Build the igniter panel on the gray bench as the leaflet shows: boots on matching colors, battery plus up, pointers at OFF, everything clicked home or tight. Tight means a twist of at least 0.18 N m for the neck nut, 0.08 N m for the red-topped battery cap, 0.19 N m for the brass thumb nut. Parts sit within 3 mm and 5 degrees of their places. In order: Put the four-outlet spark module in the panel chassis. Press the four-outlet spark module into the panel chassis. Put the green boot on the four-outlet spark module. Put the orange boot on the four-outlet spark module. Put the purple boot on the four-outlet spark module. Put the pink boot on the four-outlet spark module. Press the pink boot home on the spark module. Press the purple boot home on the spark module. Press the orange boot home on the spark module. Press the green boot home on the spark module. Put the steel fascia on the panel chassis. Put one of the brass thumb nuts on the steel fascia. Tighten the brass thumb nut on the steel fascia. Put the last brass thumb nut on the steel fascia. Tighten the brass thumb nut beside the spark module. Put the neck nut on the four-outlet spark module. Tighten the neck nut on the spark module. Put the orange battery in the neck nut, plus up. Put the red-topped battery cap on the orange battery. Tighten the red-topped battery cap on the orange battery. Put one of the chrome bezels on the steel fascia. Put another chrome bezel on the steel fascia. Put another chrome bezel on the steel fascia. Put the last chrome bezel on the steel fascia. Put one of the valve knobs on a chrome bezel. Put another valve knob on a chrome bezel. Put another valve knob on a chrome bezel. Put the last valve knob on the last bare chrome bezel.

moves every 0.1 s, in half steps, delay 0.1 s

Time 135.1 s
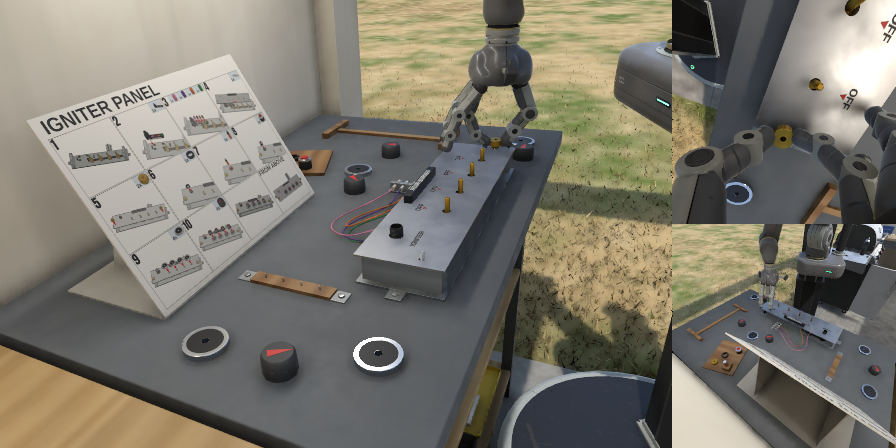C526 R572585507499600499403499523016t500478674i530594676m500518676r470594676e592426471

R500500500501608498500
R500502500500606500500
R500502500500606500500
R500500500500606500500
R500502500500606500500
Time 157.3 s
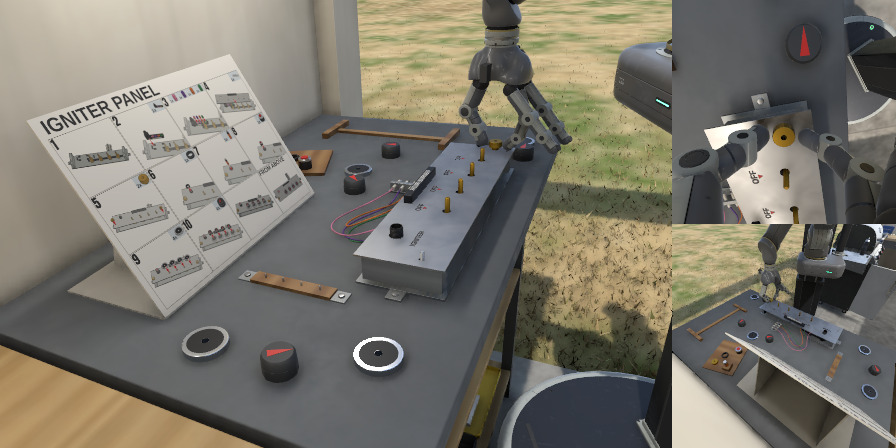C526 R572586507500600500582500443031t500472676i530622660m500526678r470623659e564440444

R500498500499390502500i500503497
R500498500499390502500i500505496
R500500500500390500500
R500500500500390500500
R500500500500392500500i500501499
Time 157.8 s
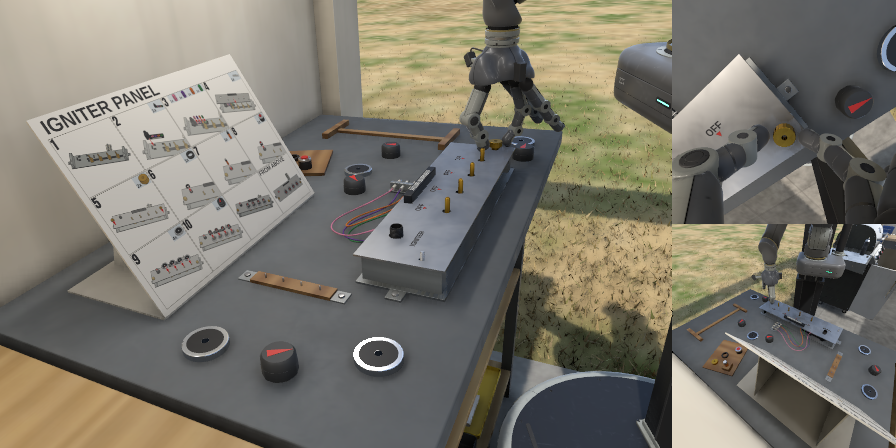C526 R572585507500600500589500546031t500472676i530624657m500526678r470622659e576432456

R500498500500392500500
R500498500500390500500
R500500500500390500500
R500500500498392499500
R502500499498392499500
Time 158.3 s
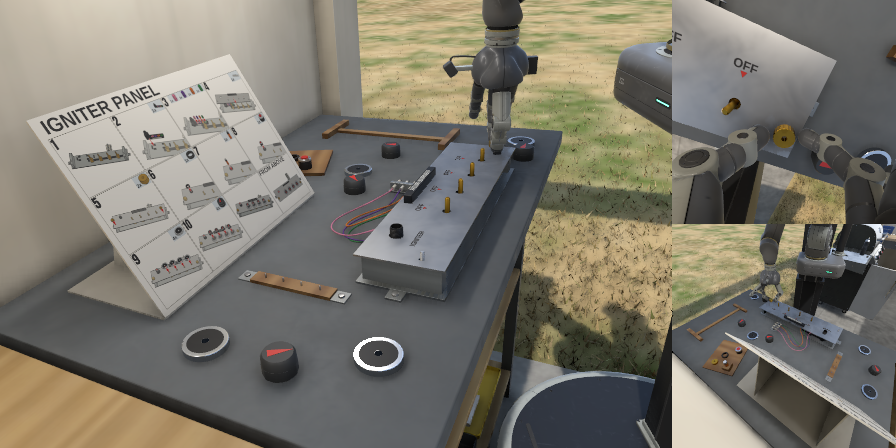C526 R572585507500600500503500600031t500472676i530625657m500526678r470622659e585428464

R500500500499390502500
R500500500499390502500
R502500501500390500500
R500500500500392500500
R500498500500392500500
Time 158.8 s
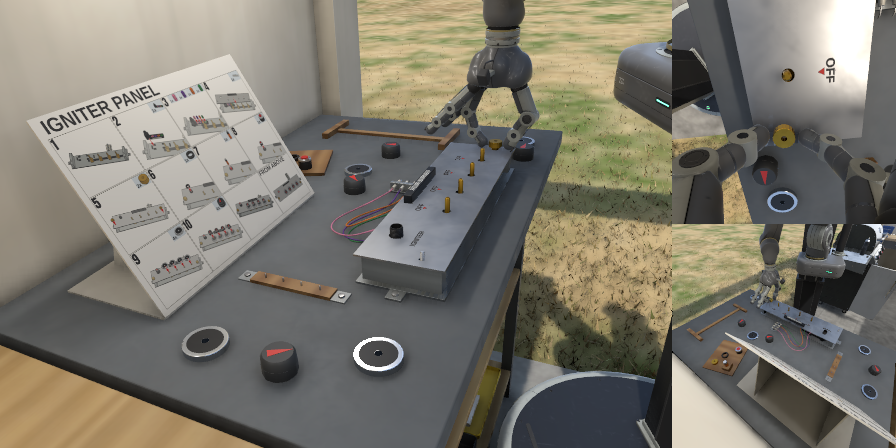C526 R572585507500600500413500550031t500472676i530625657m500526678r470622659e593426472

R500498500500390500500
R500500500500394500500
R500500500500408500500
R500500500500428500500
R500500500500460500500
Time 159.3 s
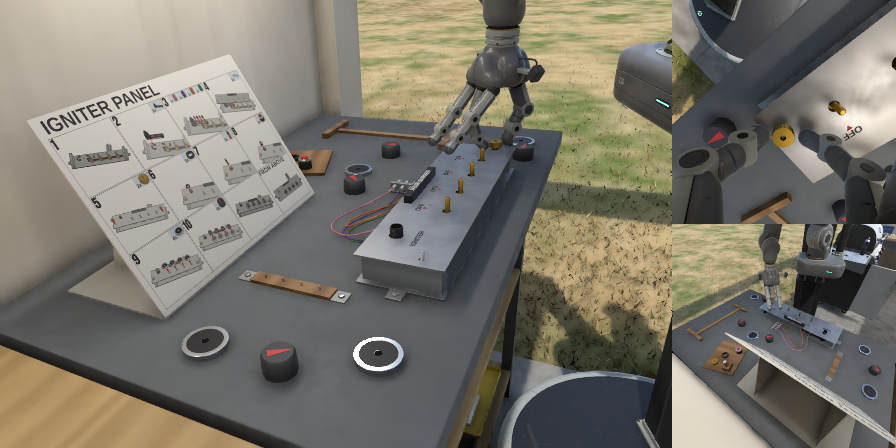C526 R572585507500600500410500456031t500472676i530625657m500526678r470622659e599426477

R500500500500488500500
hold
hold
Rt500507500m500493500r500502498
Rt500502500m500497500
R502500501500504500500t500511497i500496503m500484495r500499500
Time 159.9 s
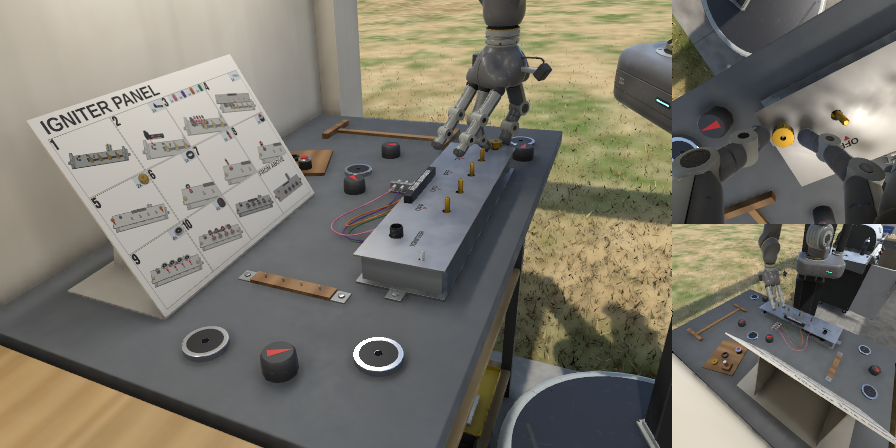C526 R572585507500600500416500446026t500474676i530625657m500524678r470622659e600426478

R502500501500506500500t500505500i500500499m500496500r500503497
R500500500500508500500i500501499m500502501
R500500500500516500500t500507498i500500501m500488496r500504497
R500502500500534500500t500517493i500496504m500472487r500499500
R499502498500556500500t500525488i500493506m500460478r500495504
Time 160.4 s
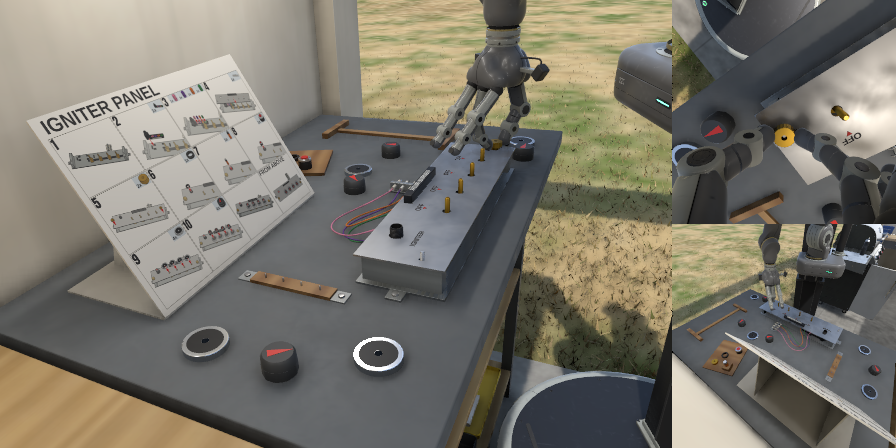C526 R572585507500600500410500456018t500478676i530624657m500520677r470621660e600426478

R500500500500580500500i500490508m500462479r500492506
R500500500500596500500t500526488i500492506m500461479r500492506
R500498500500604500500i500495504r500492506
R501498498500604500500i500498502r500492505
R501500498500604500500r500492505
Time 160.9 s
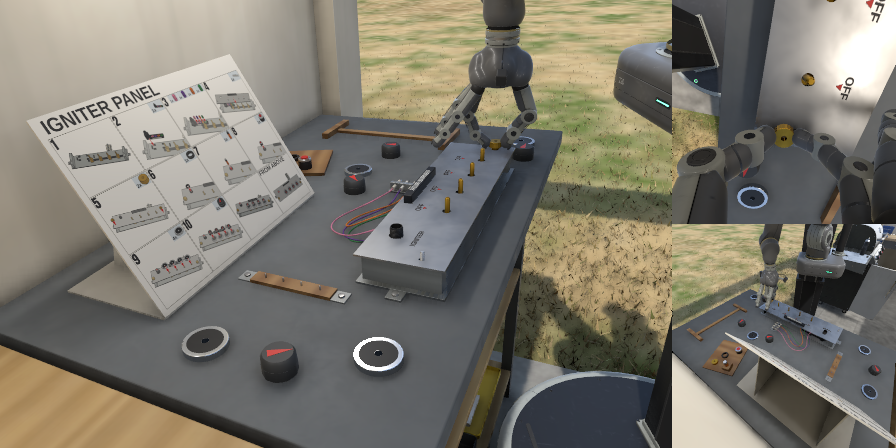C526 R572585507500600500408500539016t500479675i530609670m500519677r470611668e595426474

R500498500498604499500i500499500r500493504
R500498500498604499500r500492504
R501500498500604500500
R501498498500604500500i500503498r500494503
R501498498500604500500r500494503
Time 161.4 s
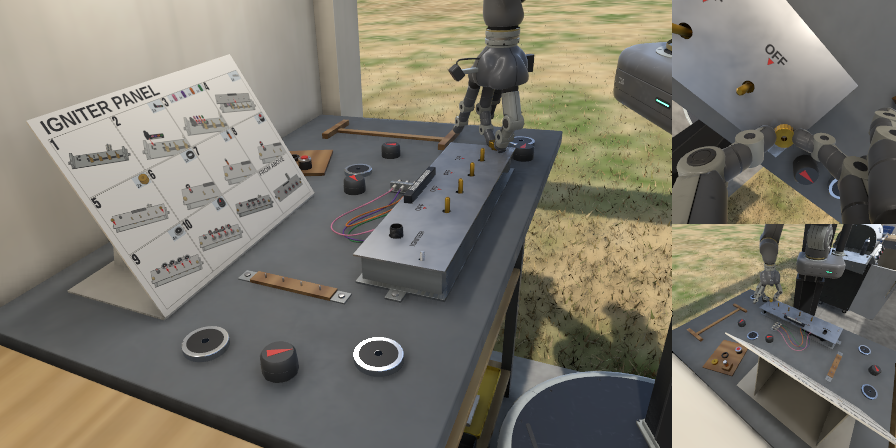C526 R572586507500600500485500599016t500479675i530603674m500519677r470600674e589427468

R501500498501604498500
R501498498501604498500
R501498498500602500500
R501500498500602500500
R501498498500604500500
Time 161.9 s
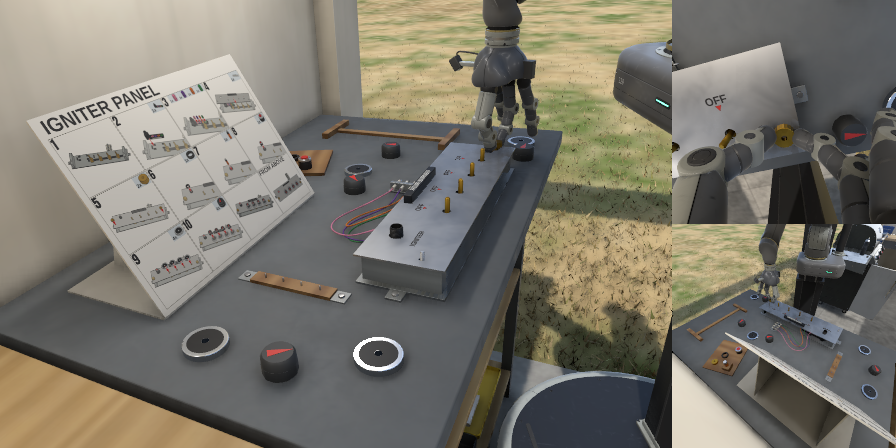C526 R572586507500600500576500565016t500479675i530604673m500519677r470595676e581429461

R501498498500604500500
R501500498500604500500
R501498498500600500500
R501498498500580500500
R501498498500558500500
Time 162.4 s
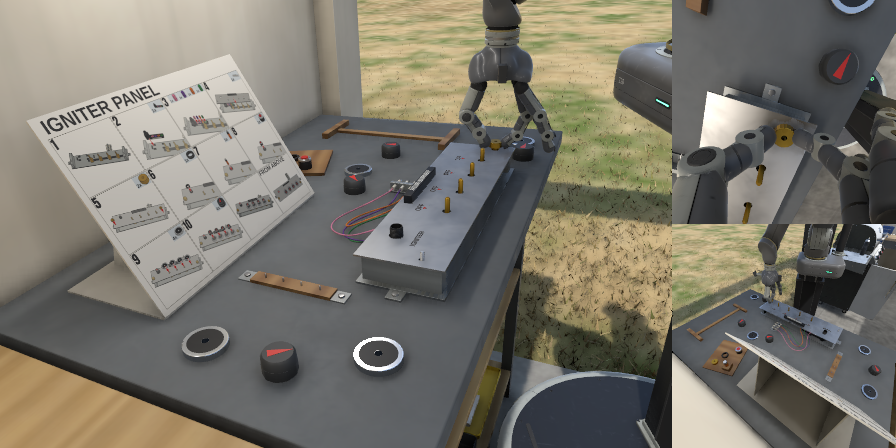C526 R572586507500600500596500473016t500479675i530604673m500519677r470595676e571435451

R501498498500550500500
R501498498500548500500
R501498498500548500500
R501498498500548500500
R501498498500548500500
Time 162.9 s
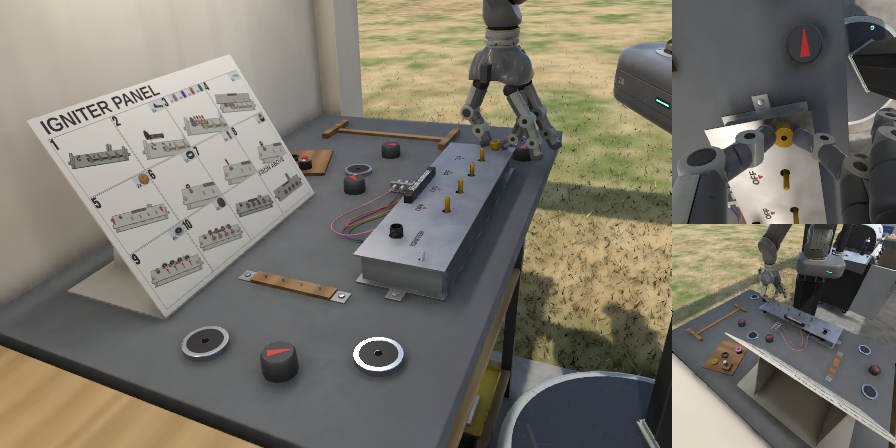C526 R572586507500600500573500431016t500479675i530604673m500519677r470595676e565439445

R501498498500546500500
R501498498500534500500
R501498498500522500500
R501498498500518500500
R501498498500518500500
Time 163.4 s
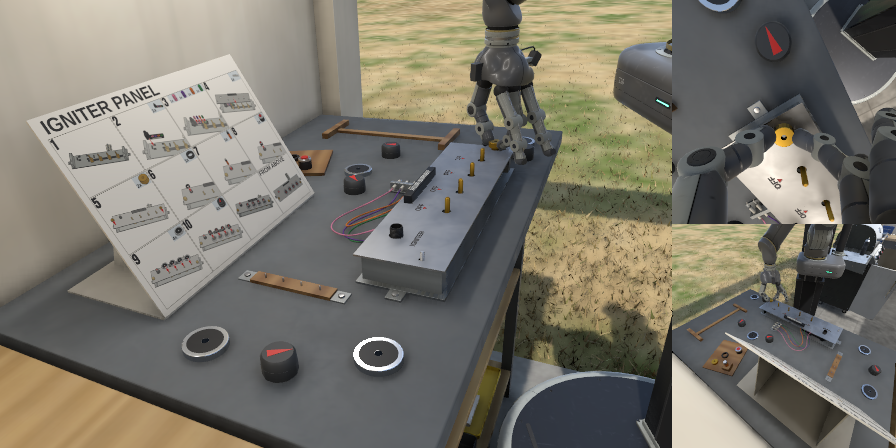C526 R572586507500600500547500412016t500479675i530604673m500519677r470595676e561444441

R501498498500518500500
R500500500500494500500 B500500500
hold
hold
hold
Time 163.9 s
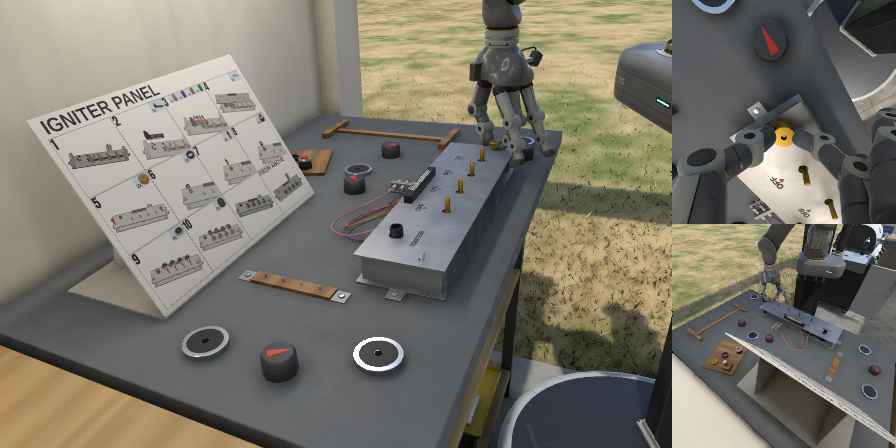C526 R572586507500600500545500411016t500479675i530604673m500519677r470595676e560444440

hold
R501498498500522500500
R501496498500538500500
R501496498502526501500
hold
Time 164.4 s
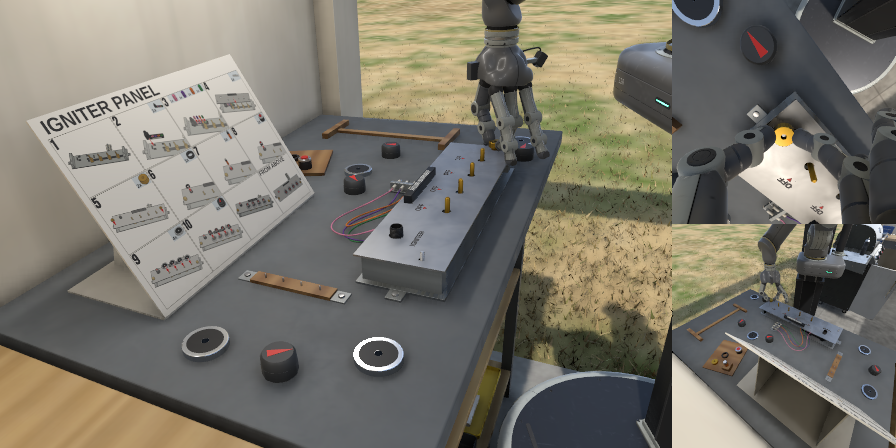C526 R572585507500600500530500405017t500479675i530604673m500519677r470595676e559446438

hold
R500500500500500500500
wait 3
Rt500522490m500466483
Rt500510497i500501499m500485495
Rt500499500i500501500m500500501
Rt500498500i500501500m500502500
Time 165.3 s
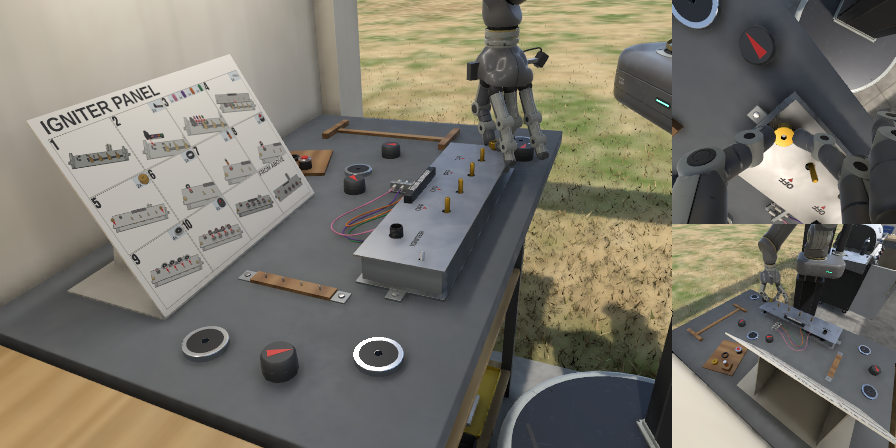C526 R572585507500600500530500405017t500479675i530604673m500519677r470595676e558446438

Rt500497500m500503500
Rt500497499m500503499
Rt500494500i500508494m500506500r500512493
Rt500494500i500508495r500518490
Ri500514490r500520488
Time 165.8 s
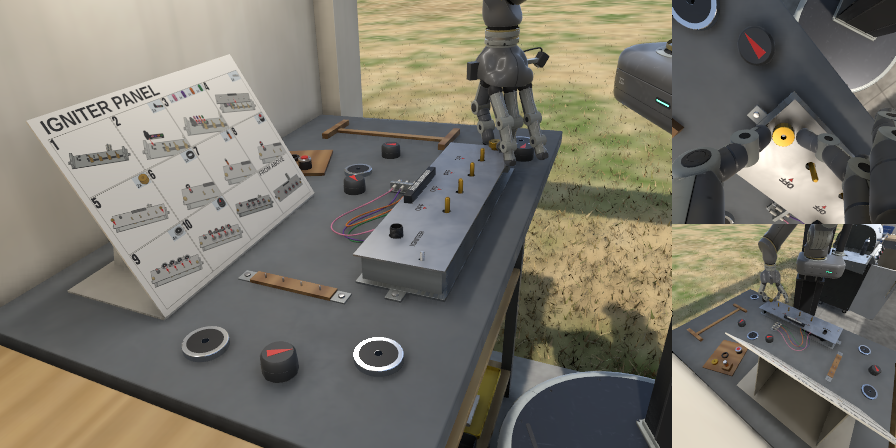C526 R572585507500600500529500404029t500473675i530605672m500525677r470600674e558446438

Rr500518487
Ri500515488r500513490
R500496500m500501500r500509493
R500492500500502500500i500508493
R500482500
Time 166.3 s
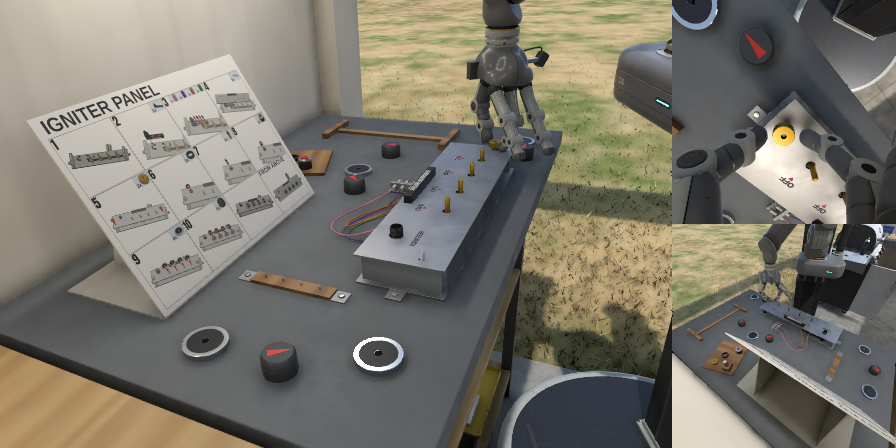C526 R572585507500600500529500404035t500469676i530622660m500528678r470624658e559446438

R495472503500498500500
R472478508500492500500
R447492517502484501500
R419504525504474499500r500500499
R401506530504466499500
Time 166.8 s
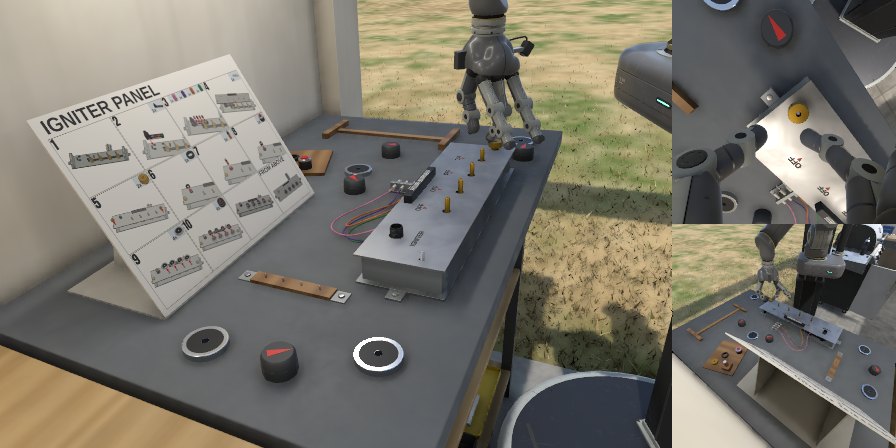C526 R563581509500600502537502407035t500469676i530623658m500528678r470624657e560445435

R393506534504462499500r500501499
R390504538506462500500
R389504535506464500500
R389504535506464500500
R389506535506464500500
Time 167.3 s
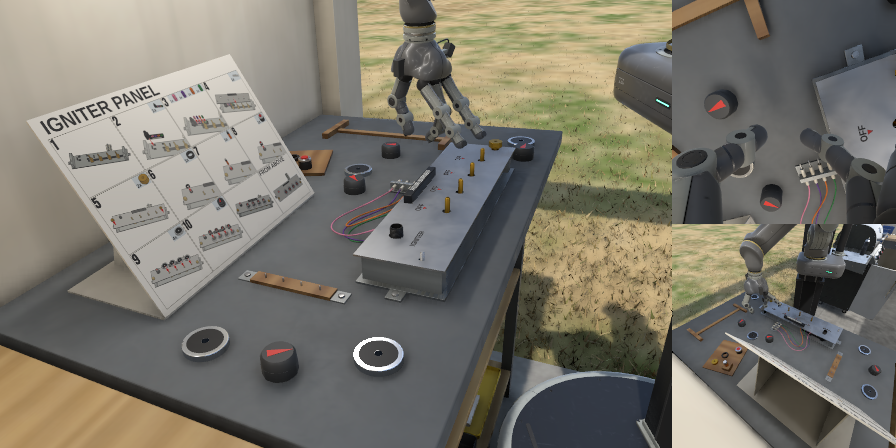C526 R533582519501600506567504426035t500469676i530623658m500528678r470625656e552454436

R389506535506462500500
R391504536506462500500
R390504538507464498500
R388504537507464498500
R389504535507462498500
